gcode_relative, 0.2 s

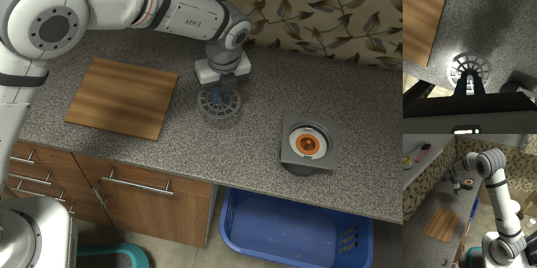R 367 -468 122, 0 0 -100, 22 -98 0, 13. Camera -154 -359 861, 50 -7 -87, -9 -100 2

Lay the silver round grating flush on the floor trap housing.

G91 G1 X-22.8 Y-40.9 Z-0.5 A0.0 B0.0 C0.0 S0.0
